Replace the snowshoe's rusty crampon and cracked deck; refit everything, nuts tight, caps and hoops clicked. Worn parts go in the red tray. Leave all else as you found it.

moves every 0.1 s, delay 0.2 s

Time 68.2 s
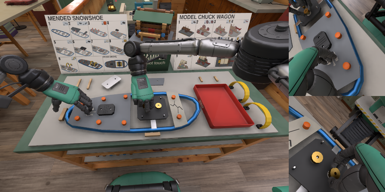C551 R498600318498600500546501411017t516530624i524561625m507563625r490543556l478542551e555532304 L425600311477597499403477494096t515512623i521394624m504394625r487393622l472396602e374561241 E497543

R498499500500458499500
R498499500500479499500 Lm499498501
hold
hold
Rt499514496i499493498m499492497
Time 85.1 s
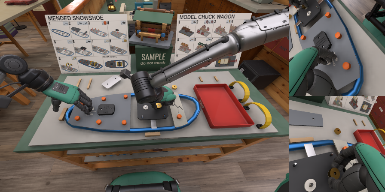C551 R511601319500600499555501583018t516529624i524562625m506562625r490540562l479540555e572509297 L425600311477597499403477494096t515512623i521394624m504393625r487393622l472396602e375562241 E497543

R499501501499444501500t501527489l500500498e568531473
R500501501499444501500r500501498l500501498e564535468
R500502502500445501500
R500501502500452501500
R500501502499459501500t500527490r499501499l500501499
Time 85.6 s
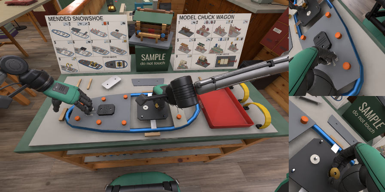C551 R511600318500600499460501592017t516530624i523562625m505562625r491540558l479541552e600518283 L425599311477597500403477494096t515512623i521394624m504394625r487393622l472396602e374562241 E497543

R500501502499464500500
R500501503499468500500
R499501503500471501500t499527490m500489496r500501499e497497502
R499501503499473501500e504515502
R499501503499473500500
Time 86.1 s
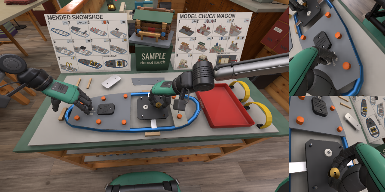C551 R511600318501600500411500545017t516529624i523562625m505561625r490541557l478542551e602513280 L425599311477597499403477494096t515512623i521394624m504394625r487393622l472396602e375562241 E497543

R499501503499468500500
R499501502499461500500
R499501502498456500500
R498501502498451500500e474515525
R498501502498446500500t497526490i498487496r500501499 Lm501497500
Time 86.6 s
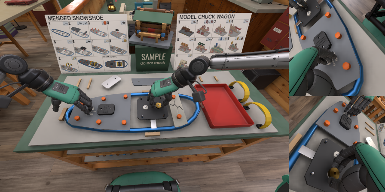C551 R511601319500600501401500488017t516530624i523563625m505561625r490542556l478542551e601526284 L425600311477597500403477494096t515512623i521394624m504394625r487393622l472396602e374562242 E497543

R497501502499443500500e459508530
R497501502499443500500
R497500501499443500500e454504525
R497500501498444499500
R497500501499443499500e454498517
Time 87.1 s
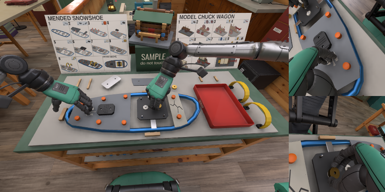C551 R511601319499600501452501412017t516530624i524563625m505562625r490543556l478542551e582530297 L425600311477597499403477494096t515512623i521394624m504394625r487393622l472396602e374562241 E497543

R497500501499443499500
R497500500500443499500e464494509 Lm500497501
R497500500500444498500
R498500500500443498500e475490504
R498500500499450499500
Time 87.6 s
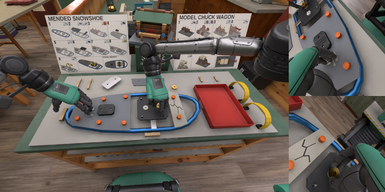C551 R511601319498600500548501412017t515531624i524563625m505563625r490543556l478542551e564529303 L425600311477597499403477494096t515512623i521394624m504394625r487393622l472396602e375562241 E497543

R498500500499470499500 Lm499497501
R498500500500489499500
hold
Lm500497502
Rt499516495i499491497m500491497
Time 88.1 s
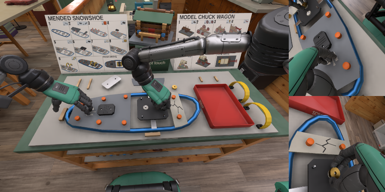C551 R511601319499600500588500452017t514531624i524563625m505563626r490543556l478542551e560526304 L425600311477597499403477494096t515512623i521394624m504394625r487393622l472396602e375562241 E497543

R498500500500501500500t500504499i500498499m500498499
Rt500499500i500501500m500501500 Lm499497501
R498500500500502500500t500499500i499501500m500501500
R499500500500508500500t499498500i499501500m500502500
R499501500500526500500t500498500i499502500m500502500e504504500 Lm499496500
R499501501500544500500t500495500i500505500m500505500r500499502l500499501
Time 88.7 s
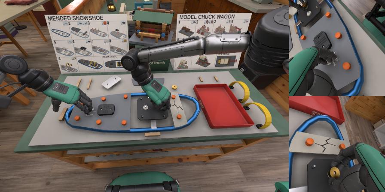C551 R511601319500600500587500450022t514529624i524566626m505565626r490543556l478542551e561527304 L425600311477597499403477494096t515512623i521394624m504394626r487393622l472396602e375562241 E497543

R499500502500553500500r500498506l501497503e517508498
R500500502499556500500i500502500m501503500r500499504l500498505
R501500501499556500500r500499503l500499503e530504493
R501500501500556500500r500499505l500500502
R500500501500556500500l500500502e541500485
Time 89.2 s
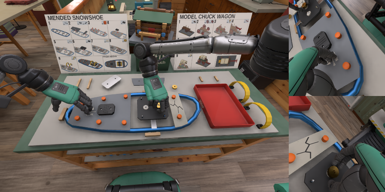C551 R511601319500600500523500403031t514524624i524570626m506570626r490541560l478539555e570530302 L425600311477597499403477494096t515512623i521394624m504393625r487393622l472396602e375562241 E497543

R500501500500557501500r500500504
R500501501500557501500t501500501l500500502e546497477 Lm500497501
R500501501500557501500
R500500501500556500500t501500500l501500502e540490472
R501499500500555500500
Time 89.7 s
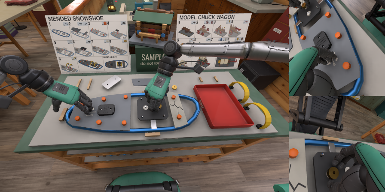C551 R511601319501600500431500428032t515523624i524570626m506570626r490540566l478539558e591529292 L425600311477597499403477494096t515512623i521394624m504394625r487393622l472396602e374562241 E497543

R500499500501551501500
R500500500501547501500m500500499e517480480
R500500501501541500500
R500500501500536500500e503478491
R499500499500532500500e506494493
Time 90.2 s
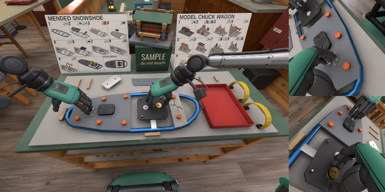C551 R511601319501600500401501510031t515524624i524570626m506570625r490540566l479539559e603520281 L425600311477597499403477494096t515512623i521394624m504394625r487393622l472396602e374562241 E497543

R499501499500532500500e508510494 Le501502502
R498500500500535500500e509525496 Lm499497500
R499501500500539500500e506534500
R499500502501545499500e498532508
R500501502501551499500
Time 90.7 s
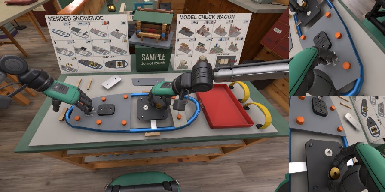C551 R511601319500600499424501565031t515524624i524570626m506570625r490540566l479539559e606527279 L425600311477597499403477494096t515512623i521394624m504393625r487393622l472396602e375562241 E497543

R499500502501555499500e470511530
R499500502501556499500 Lm500497501
R498500501501556499500e449502537
R499500500500557498500 Lm500497502
R499500501500557498500e447501528
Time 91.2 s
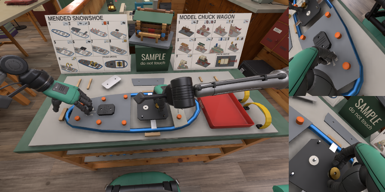C551 R511601319498600500506500600031t515524624i524570626m506570625r490540566l479539559e591534292 L425600311477597499403477494096t515512623i521394624m504393625r487393622l472396602e375562241 E497543

R499500500499556498500e448487522
R499500500499556498500e449472516 Lm499497501
R500499501499557498500e452467510
R500498501500547498500e463472505
R500499501499526499500
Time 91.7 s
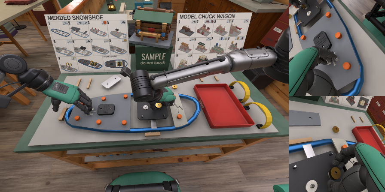C551 R511601319499600500587501549031t515524624i524570626m506570625r490540566l479539559e567526302 L425600311477597499403477494096t515512623i521394624m504393626r487393622l472396602e375562241 E497543

hold
hold
hold
Rt500504500i500494500m500496500e497493499
R500500501500499500500
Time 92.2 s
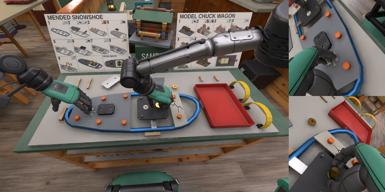C551 R511600319500600500598500518031t515524624i524570626m506570625r490540566l479539559e562522303 L425599311477597499403477494096t515512623i521394624m504394626r487393622l472396602e374562241 E497543

Rt500504500i500494499m500496500e498488498
R500500501500495500500t500504500i500494499m500496500
R500500502500478500500i500499500m500496500e503486496
R500500502499459500500t500499500m500496500 Lm500497500
R500500501500448500500t500504499i499498499m500499499e525489492
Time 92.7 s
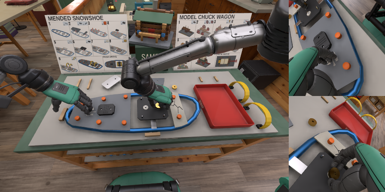C551 R511601319500600500597500524022t515528624i524564625m506565625r490540566l479539559e562517302 L425600311477597499403477494096t515512623i521394624m504394626r487393622l472396602e375562241 E497543

R500501501500445500500t500514496i499493498m500495497r500500498l500500498 Lm499498500
R500501501500444500500t501522493i499490497m500492496r500500497
R500500502500444500500t501523493i499490497m500492497l501500497e542487480
R500500501499444500500t501523492r500500497e550498476
R500500501499444501500r500500497l501500498e560518471
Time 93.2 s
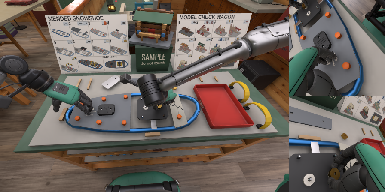C551 R511601319500600500538500593018t516529624i524561625m506562624r490540564l479539557e579512295 L425600311477597499403477494096t515512623i521394624m504393625r487393622l472396602e375562241 E497543

R501501502499444501500m500492497l500500498e559526468 Lm500498502
R501501502500445501500t500521493r500500497l500500498
R501501502500452501500 Lm500498502
R500501503500459501500r499501497l500501498e511488486
R500501503499464501500
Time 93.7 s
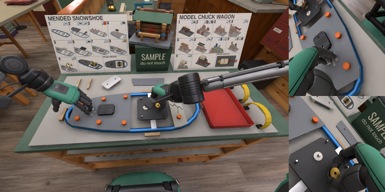C551 R511601319501600500444501583017t517530624i524561625m506563624r491540560l479539554e601517282 L425600311477597499403477494096t515512623i521394624m504394625r487393622l472396602e374562242 E497543

R501500504499468501500 Lm500498501
R500500504499472501500r500501498l500501499e498498501
R499500504500474501500e507520501
R499500504499474501500e511535501 Le501502502
R499501503499467500500r500502499l500501499e508542504
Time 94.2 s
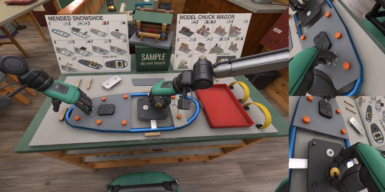C551 R511601318501600500407501537017t517530624i524561625m506563624r490541557l478541552e602515281 L425600311477597500403477494096t515512623i521394624m504393625r487393622l472396602e375562242 E497543

R499501503499459500500
R499500503498452501500 Lm500497500
R498500503498447501500
R498500503498444501500
R498500502499444501500e460508529
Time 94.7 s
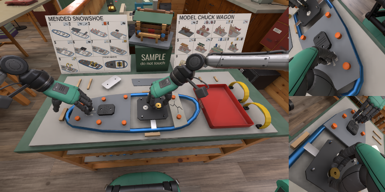C551 R511601319501600501405501469017t517530624i524561625m507563624r490543556l478542551e598531287 L425600312477597500403477494096t515512623i521394624m504393625r487393622l472396602e374562242 E497543

R497500502499444500500 Lm500498501
R497500502499444499500t498521493e453501525
R497500502499443499500e454497520
R497499502499443500500e455492516 Lm500497501
R497499501499444499500
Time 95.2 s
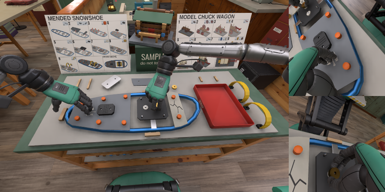C551 R511601319500600501475500403017t517530624i524562625m507563625r490543556l478542551e577532300 L425600311477597499403477494096t515512623i521394624m504394625r487393622l472396602e374562241 E497543

R497499501499444499500e466493508
R498499501500444499500
R498499500500443499500e480489503
R498499500499454499500
R498499500499475499500
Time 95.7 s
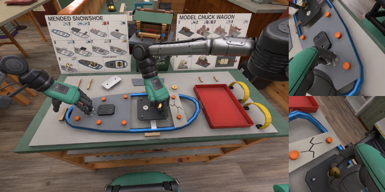C551 R511601319499600500568501426017t516531624i524562625m507564625r490543556l478542551e563529303 L425600311477597499403477494096t515512623i521394624m504394625r487393622l472396602e375562241 E497543

R498499500500492499500
hold
Lm500497502
Rt499511497i499494498m500494498
R499500500499501500500t500501500i500499500m500499500
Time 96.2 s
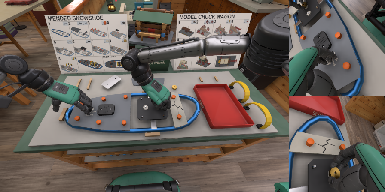C551 R511601319500600500588500452017t516531624i524562625m507564625r490543556l478542551e561527304 L425600311477597499403477494096t515512623i521394624m504394625r487393622l472396602e374562241 E497543

R499500500499502500500t500499500i500501500m500501500
R499500500500502500500t500499500i500502500m500502500
R499500501500511500500t500499500i500502500m500502500 Lm499497500
R499500501500530500500t500498500i500502500m500503500e504504500
R499500501500547500500t499496500i499505500m500504500r500499502l500499501
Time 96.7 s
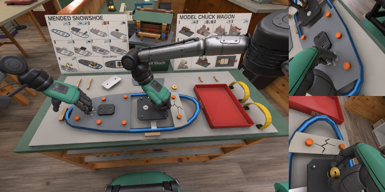C551 R511601319500600500585500447022t516528624i525565625m507567625r490543556l478542551e561528304 L425600311477597500403477494096t515512623i521394624m504394626r487393622l472396602e374562241 E497543

R499500501500554500500t499496500i499506500r500498506l501498505e519508497
R500501501500555500500m500501500r500499504l500498504
R500501501500556500500i500501500r500497504l501498505e532505492
R500501501500556500500r500498504l501499504
R500500502500556501500l501499504e541500485
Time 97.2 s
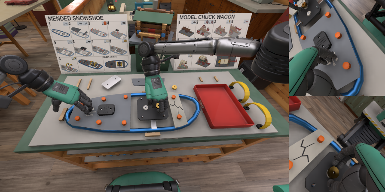C551 R511601319500600500510500400031t515524624i524571626m507570625r490541561l478540555e571532302 L425600311477597499403477494096t515512623i521394624m504393625r487393622l472396602e375562241 E497543

R500500501500556501500l500500502
R500500501500557501500r500500502l500500501e544496477
R500500501500557500500
R501500501501556500500r500501501
R500500501501554501500r500501501e535489471
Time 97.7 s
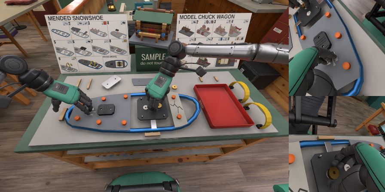C551 R511601319501600499421500439031t515524624i524570625m507570625r490539565l479539559e592530291 L425600311477597499403477494096t515512623i521394624m504393625r487393622l472396602e374562241 E497543

R500500501501550501500
R500500501501546500500e516477481
R499500500501540500500
R499500500501535500500
R499500499500532500500e506496494
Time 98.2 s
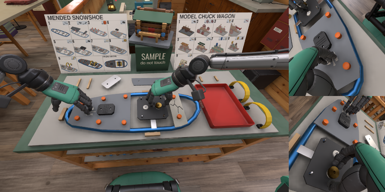C551 R511600319501600500402501520031t515524624i524570625m507570625r490540566l479539559e604521280 L425600311477597499403477494096t515512623i521394624m504393625r487393622l472396602e374562241 E497543

R499500499500533500500e509515494 Le502503503
R499501500500537500500e508531497
R499500502500541500500e503530502 Lm500498501
R499500502500547500500
R499500501501552499500
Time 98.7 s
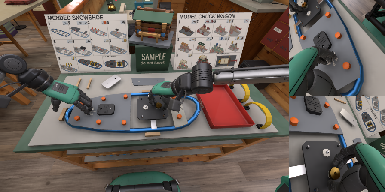C551 R511601319500600499432501574031t515524624i524570625m507570625r490540566l479539559e606528279 L425600311477597499403477494096t515512623i521394624m504393625r487393622l472396602e374562241 E497543

R498500502501555499500
R499501501501557499500e455506537
R499500501500557498500e447502537
R499500501500557498500e446503532
R499500500500556498500e449498525
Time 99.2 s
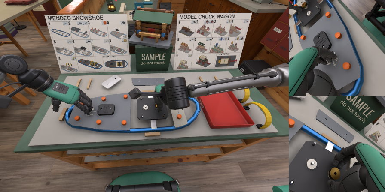C551 R511600319498600500522501598031t515524624i524570625m507570625r490540566l479539559e590533293 L425600311477597499403477494096t515512623i521394624m504394625r487393622l472396602e374562241 E497543

R499500500499556498500e448483520
R499499501499556498500e451469514
R500500501499556498500e455466508
R500498501500541498500e470474503
R499499500499520499500
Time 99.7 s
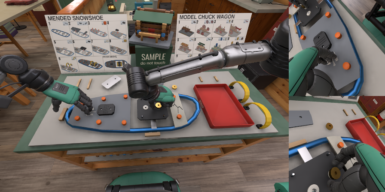C551 R511601319499600500594501535031t515524624i524570625m507570625r490540566l479539559e566525302 L425600311477597499403477494096t515512623i521394624m504393625r487393622l472396602e375562241 E497543

Lm499498502
R500500501
hold
hold
Rt500504500i500496500m500496500e497497500
R500500501500499500500t500505500i500495500m500495500e497492499
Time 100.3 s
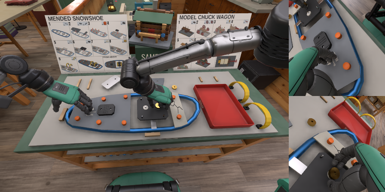C551 R511601319500600500598500518031t515524624i524570625m507570625r490540566l479539559e562522303 L425600311477597499403477494096t515512623i521394624m504394626r487393622l472396602e375562241 E497543

Ri500495500m500495500e496492499
R500500501500495500500t500504500i500494500m500495500e497489498 Lm499497500
R500501502500478500500t499500500i500494500m500499500e505489497
R500500502500459500500i500494500
R500501501499448500500t500502499i500499499m499498499
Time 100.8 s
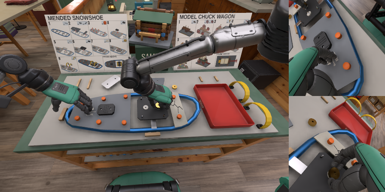C551 R511600319500600500597500524021t515528625i524563626m507564626r490540566l479539559e562517302 L425600311477597499403477494096t515512623i521394624m504394626r487393622l472396602e375562241 E497543

R500500501499445500500t500512497i499496498m499494498r500500499l500500499
R500500501500444500500t501521494i498493497m499490497r500500497l500500497
R500500501500443500500t501526492i498490497m500490496l501500497e545488480
R500500501499443500500r500500497e552499476
R501500500499444501500t500524492r500500497l501501498e561519471 Lm500498501
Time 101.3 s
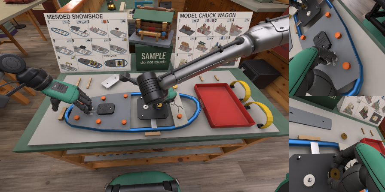C551 R511600319500600500538500592018t517528624i524561625m506562625r490540564l479539557e578510295 L425599311477597499403477494096t515512623i521394624m504393625r487393622l472396602e375562241 E497543

R501501501500444501500m499490496l501501498e560527468
R502501502500445501500r500500497l500500498
R501501502500451501500t499523492i498489496r500500497l500500498e526499476 Lm500498501
R501501503500459501500
R501501503499463501500r499501497l500501498e498480494
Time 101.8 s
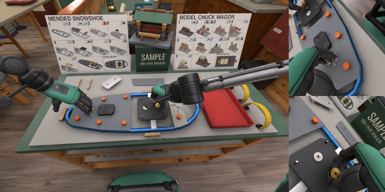C551 R511601319501600499444501583017t517530624i524561625m506563625r491540560l479540554e601517282 L425600311477597499403477494096t515512623i521394624m504394625r487393622l472396602e374562242 E497543

R502500504499468501500
R501500505500472501500e500500500
R500501505500473501500t499522492r500501499l500501499e508521501
R500501504500473501500e510534502 Lm500499502e501502501
R500501504500467500500e508543504
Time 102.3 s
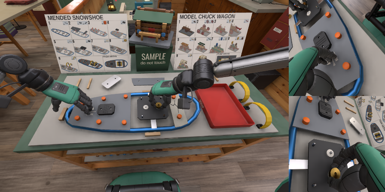C551 R511601318501600500407501537017t517529625i524561625m505562625r490541557l479541552e602515281 L425600311477597499403477494096t515512623i521394624m504393625r487393622l472396602e375562242 E497543

R499501504499459500500t497523492i499490497r500502499e498541511
R499501504499452501500e486530518
R499500504499447501500e474518525
R498500504499444501500e465511529
R497500503499443501500e458508530
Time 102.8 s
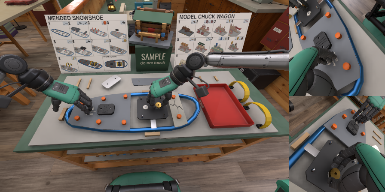C551 R511600318501600501405501469017t517530624i525561625m505562625r490543556l478541551e598530287 L425600311477597500403477494096t515512623i521394624m504394626r487393622l472396602e374562242 E497543

R497500503499443500500 Lm501497500
R497500503499443500500e454502524
R497500502499444500500e453497521
R496500502500444500500e455493517
R496500502500443499500e460493512
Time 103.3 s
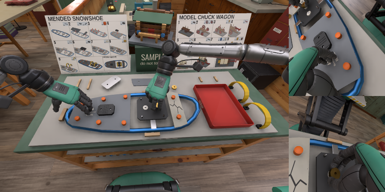C551 R512601319499600500475500403017t516530624i525561625m505563625r490543556l478541551e577532300 L425600311477597499403477494096t515512623i521394624m504394625r487393622l472396602e374562241 E497543

R496499501500443499500e465493509 Lm500497501
R497499501499443499500e473492505
R497500500499444499500
R497499500499454499500t497522492m500488495e487491501 Lm499496501
R497499499500474500500 Lm499497501
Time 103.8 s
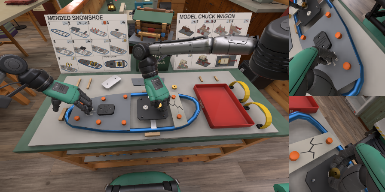C551 R512600319499600500568500427017t516530624i525561626m505563626r490543556l478541551e562528303 L425600311477597499403477494096t515512623i521394624m505394625r487393622l472396602e374562241 E497543

hold
hold
Rt498517494i498492497m500490496
R498500499499501500500t499507498i499497499m500496498
R498500499499502500500t500499500i500501500m499500500
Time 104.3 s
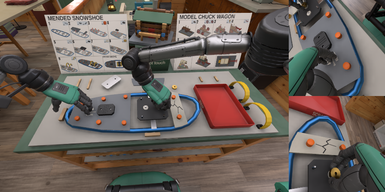C551 R511600319500600500588501452017t515530624i525561625m506563626r490543556l478541551e561527303 L425600311477597499403477494096t515512623i521394624m504394625r487393622l472396602e374562241 E497543

R497499499500505500500t500499500i500501500m500501500
R497500500500522500500t500499500i500502500m500502500
R498500501500541500500t500498500i500502500m500502500e509507499 Lm499497501
R499501501500553500500t500495500i500505500m500504500r500499501l500500501 Lm499497501
R499500501500556500500i499507499m500504499r500498504l500500503e523507496
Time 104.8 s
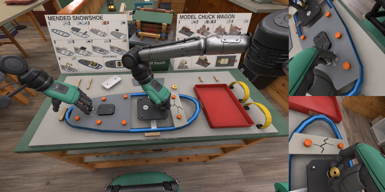C551 R511600319500600500576500435022t515528624i525564626m506567626r490543556l478541551e563529304 L425600311477597499403477494096t515512623i521394624m504393625r487393622l472396602e375562241 E497543

R500500501499556500500t500497500i498506499r500499503l500499503
R500500501499556500500i499502500m500501500r500498506l501498505e535504490
R500501501500556500500r500500504l500499503
R500501501501556500500i500498500r500500504l500500503e543499482
R501501501500556501500r500500502l500500502
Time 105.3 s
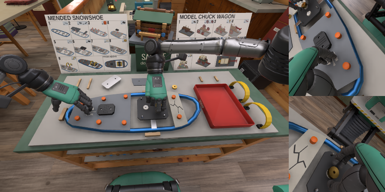C551 R511600319501600500487500401032t515524624i524571625m506570625r490541561l479540556e578531299 L425600311477597499403477494096t515512623i521394624m504393625r487393622l472396602e375562241 E497543

R501500501500556501500r500500502e546495473
R501500501500556501500r500500502l500500501
R500500501501556500500r500500502l501500501e538489470
R500500501501552500500r500499501
R499500501501547500500e519477479
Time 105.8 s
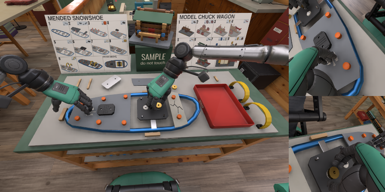C551 R511600319501600499410500457032t515523624i524570625m506570626r490541565l478540558e598529287 L425600311477597499403477494096t515512623i521394624m504394625r487393622l472396602e375562241 E497543

R499500500501542501500l500499501
R500500500501537501500
R500501499500533500500e506491493
R499500500500532500500e506507495 Lm500497501e501504502
R498501500500536499500e507523497
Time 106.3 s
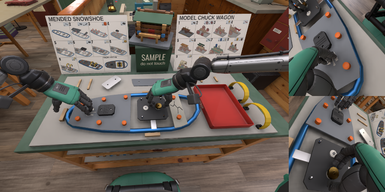C551 R511601319500600500405500532032t515523624i524570625m506570626r490540566l479539560e604520280 L425600312477597499403477494096t515512623i521394624m504393625r487393622l472396602e375563242 E497543

R499501500500540499500e506530500
R500500502501544500500
R500501502501549500500
R498499502501554499500
R498500501500557499500
